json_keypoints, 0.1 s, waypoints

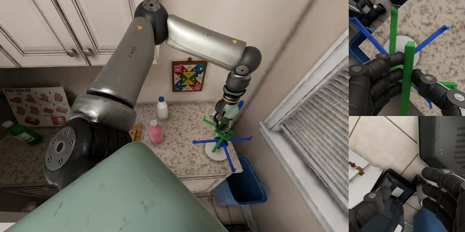R 60 -327 558, -1 0 -100, 0 100 0, 40, tips 0 -30 145, 23 28 146, 0 28 146, -23 28 146. L 503 137 1215, -8 -7 -99, -7 100 -6, 6, tips 0 13 144, 23 -11 146, 0 -11 147, -23 -11 147. Base. Head 45 48. Camera 111 55 1664, 47 47 -74, 70 -71 0
{"right": {"points": [61.8, -326.3, 678.4, 60.2, -356.6, 558.5, 60.2, -296.8, 558.3], "thumb": [0.0, -29.9, 144.8], "index": [23.0, 27.6, 146.4], "middle": [0.0, 27.6, 146.4], "ring": [-23.0, 27.6, 146.4]}, "left": {"points": [512.3, 145.3, 1334.6, 501.9, 149.7, 1214.5, 503.6, 123.9, 1216.1], "thumb": [0.0, 13.0, 144.2], "index": [23.0, -10.8, 146.4], "middle": [0.0, -10.6, 146.6], "ring": [-23.0, -10.6, 146.5]}, "base": [0.0, 0.0, 0.000], "head": [0.780, 0.838]}

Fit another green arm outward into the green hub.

{"right": {"points": [59.7, -327.1, 678.3, 59.6, -357.3, 558.3, 59.6, -297.2, 558.3], "thumb": [0.0, -29.8, 144.9], "index": [23.0, 27.9, 146.5], "middle": [0.0, 27.9, 146.5], "ring": [-23.0, 27.9, 146.5]}, "left": {"points": [511.5, 144.3, 1337.5, 501.4, 145.9, 1217.6, 502.7, 126.0, 1218.9], "thumb": [0.0, -10.1, 132.1], "index": [23.0, 3.0, 140.6], "middle": [0.0, 4.3, 139.7], "ring": [-23.0, 3.2, 140.6]}, "base": [-0.8, -0.8, 0.000], "head": [0.778, 0.838]}
